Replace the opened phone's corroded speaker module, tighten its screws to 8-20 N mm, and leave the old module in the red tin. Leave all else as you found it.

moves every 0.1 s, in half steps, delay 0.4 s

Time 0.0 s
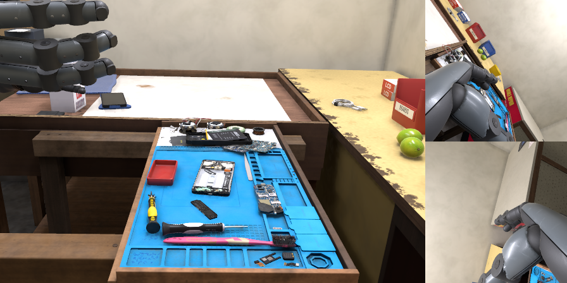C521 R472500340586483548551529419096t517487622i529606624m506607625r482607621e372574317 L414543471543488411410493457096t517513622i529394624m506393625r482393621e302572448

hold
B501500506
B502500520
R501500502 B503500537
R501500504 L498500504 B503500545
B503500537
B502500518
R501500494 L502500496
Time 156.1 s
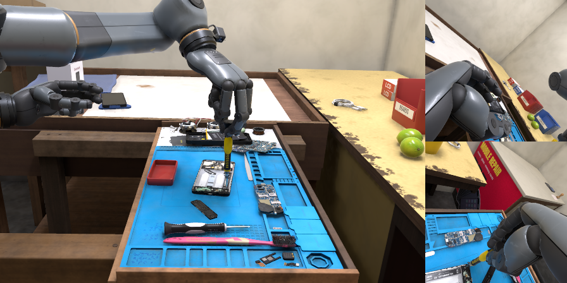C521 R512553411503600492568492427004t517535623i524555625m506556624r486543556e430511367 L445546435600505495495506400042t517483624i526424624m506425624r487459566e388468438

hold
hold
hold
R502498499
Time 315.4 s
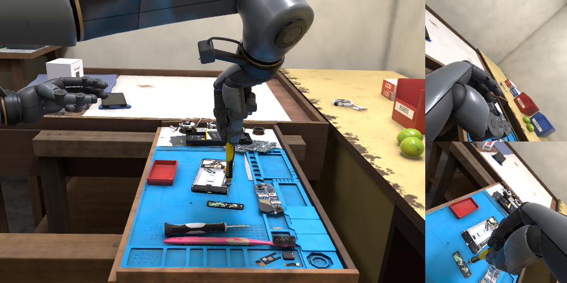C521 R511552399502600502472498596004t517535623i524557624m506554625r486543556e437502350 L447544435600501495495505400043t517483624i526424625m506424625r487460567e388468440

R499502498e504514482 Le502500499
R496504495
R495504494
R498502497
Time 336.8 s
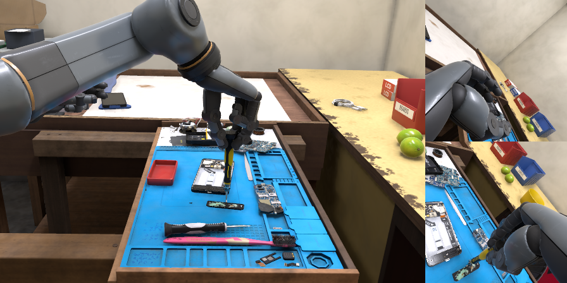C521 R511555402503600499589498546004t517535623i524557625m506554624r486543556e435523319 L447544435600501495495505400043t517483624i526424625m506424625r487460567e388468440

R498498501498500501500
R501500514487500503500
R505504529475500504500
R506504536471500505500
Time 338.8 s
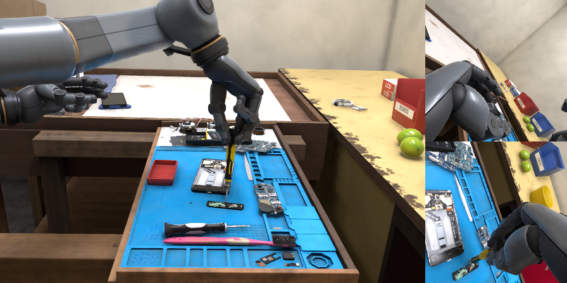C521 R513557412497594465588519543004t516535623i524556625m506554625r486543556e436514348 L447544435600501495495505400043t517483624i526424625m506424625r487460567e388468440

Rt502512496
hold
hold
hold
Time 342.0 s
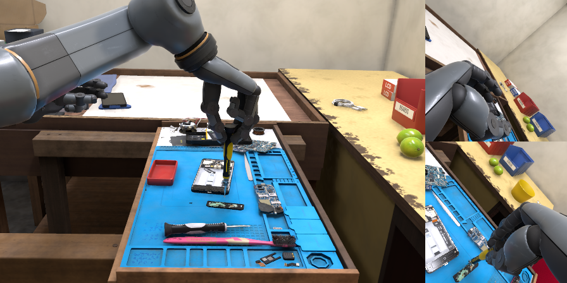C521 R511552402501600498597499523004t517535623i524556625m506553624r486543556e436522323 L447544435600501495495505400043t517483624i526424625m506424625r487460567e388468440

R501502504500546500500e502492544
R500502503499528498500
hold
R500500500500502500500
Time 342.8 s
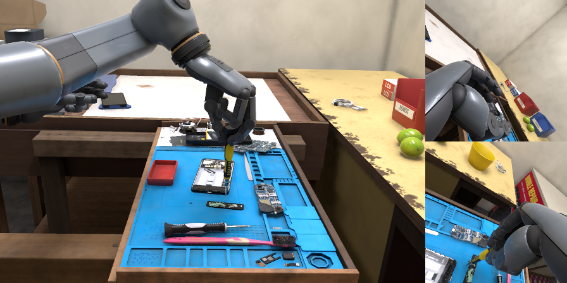C521 R511553403501600497596498472004t517535623i524556625m506553624r486543556e436521337 L447544435600501495495505400043t517483624i526424625m506424625r487460567e388468440

R499504493
R499504496
Rt501511497m500495498
R499500498
hold
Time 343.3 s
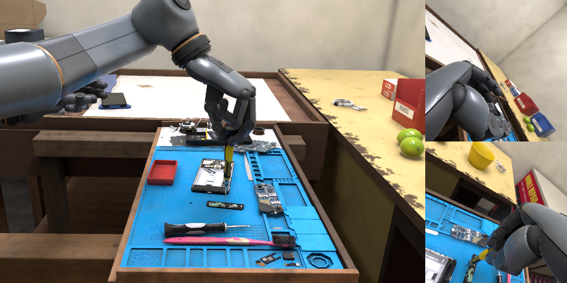C521 R511554403501600498596498472004t517535623i524556625m506553624r486543556e436522336 L447544435600501495495505400043t517483624i526424625m506424625r487460567e388468440

hold
hold
hold
R500500497
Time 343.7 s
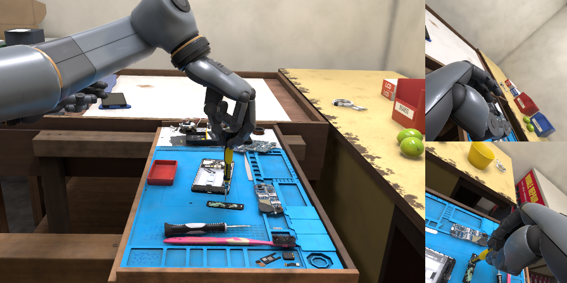C521 R511554402501600498596498472004t517535623i524556625m506553625r486543556e436522336 L447544435600501495495505400043t517483624i526424625m506424625r487460567e388468440

R499500496
R499498496
hold
R499498498
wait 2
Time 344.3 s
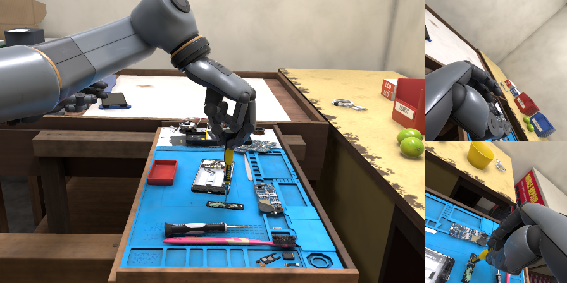C521 R511554402501600498596498472004t517535623i524556625m506553625r486543556e436522335 L447544435600501495495505400043t517483624i526424625m506424625r487460567e388468440

hold
R500500503
R501500504
R501500504
R500500503
R500502503
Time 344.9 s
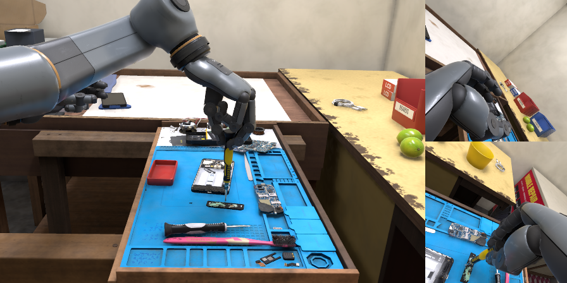C521 R511554401501600498596498472004t517535623i524556625m506553625r486543556e436522335 L447544435600501495495505400043t517483624i526424625m506424625r487460567e388468440

hold
R499500498
R499500496
hold
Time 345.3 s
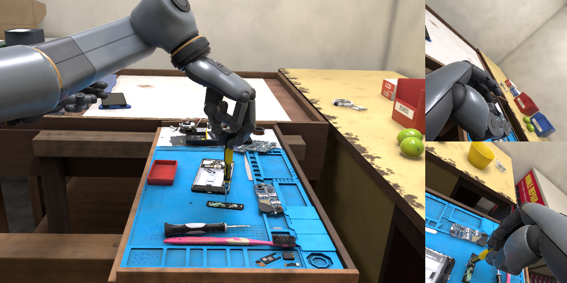C521 R511554402501600498596498472004t517535623i524556625m506553625r486543556e436522336 L447544435600501495495505400043t517483624i526424625m506424625r487460567e388468440

R500500497
hold
hold
hold
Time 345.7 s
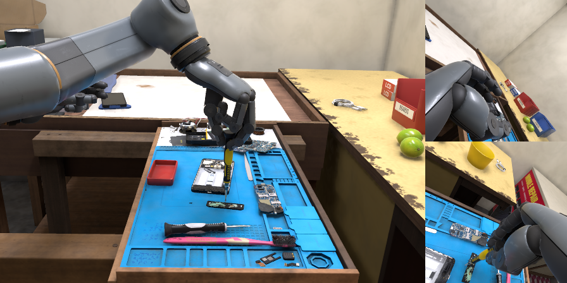C521 R511555402501600498596498472004t517535623i524556625m506553625r486543556e436522335 L447544435600501495495505400043t517483624i526424625m506424625r487460567e388468440

hold
R499500498
hold
R499500498
R499498498
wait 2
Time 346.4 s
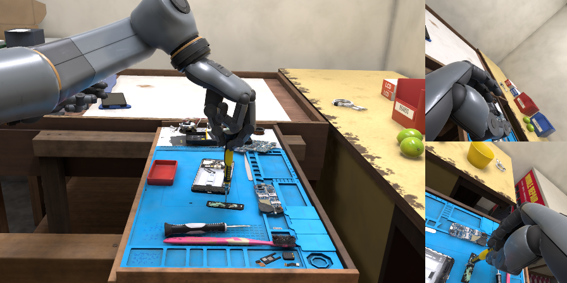C521 R511555401501600498596498472004t517535623i524556625m506553625r486543556e436522335 L447544435600501495495505400043t517483624i526424625m506424625r487460567e388468440

hold
hold
R500500500
hold
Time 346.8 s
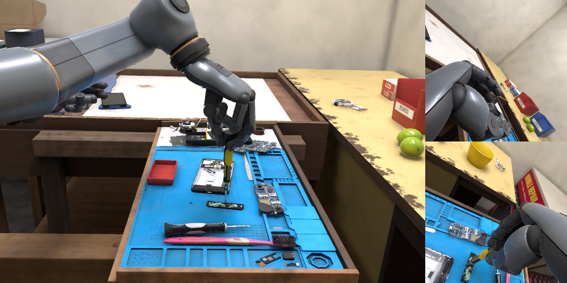C521 R511555401501600498596498472004t517535623i524556625m506553625r486543556e436522335 L447544435600501495495505400043t517483624i526424625m506424625r487460567e388468440

hold
hold
R500498503
R501496504
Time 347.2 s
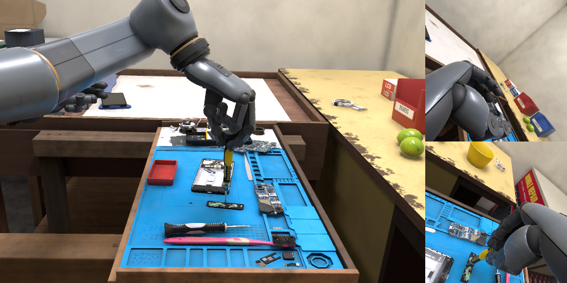C521 R511555401501600498596498472004t517535623i524556625m506553625r486543556e436522335 L447544435600501495495505400043t517483624i526424625m506424625r487460567e388468440

R501494504
R500492503
R498490501
R498488501
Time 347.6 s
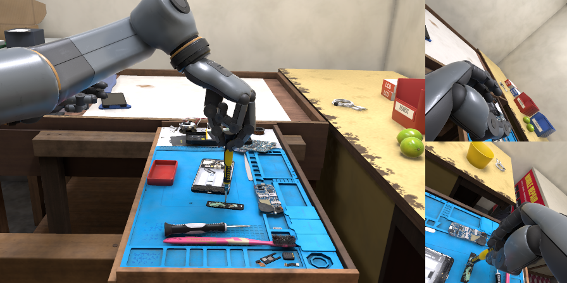C521 R511555401501600498596498472004t517535623i524556625m506553625r486543556e436522335 L447544435600501495495505400043t517483624i526424625m506424625r487460567e388468440

R500488500
hold
hold
hold
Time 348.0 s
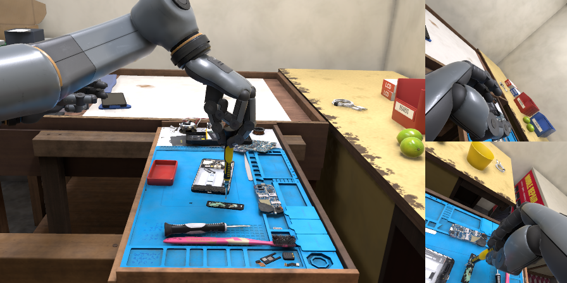C521 R511553402501600498596498472004t517535623i524556625m506553625r486543556e436521336 L447544435600501495495505400043t517483624i526424625m506424625r487460567e388468440

R495498494512500498500
R490498487523500497500
R488498482529500498500
R486498483530500496500
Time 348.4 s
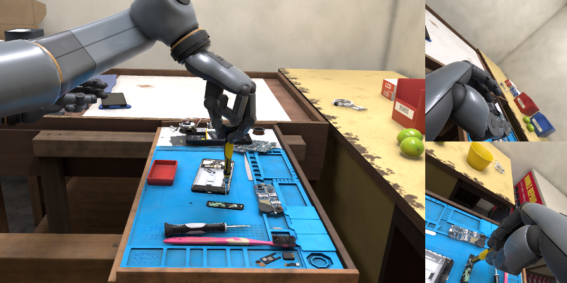C521 R511552402501600498596498472004t517535623i524556625m506553625r486543556e436521336 L447544435600501495495505400043t517483624i526424625m506424625r487460567e388468440

R486502486530500496500
R487506487529500498500e482524445
R489510486529500498500t500511497m500495497
R489512486530500496500
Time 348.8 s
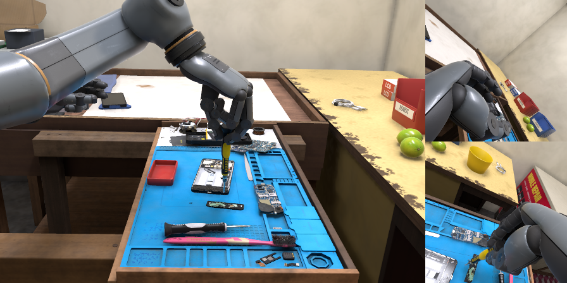C521 R509551400503599514596501472004t517535623i524556625m506553625r486543556e434526325 L447544435600501495495505400043t517483624i526424625m506424625r487460567e388468440

R487516487530500496500
R489518489529500498500
R490522490529500498500t501509498i500494498m500495498
R488522492528500496500t501507498i500495498m500496498
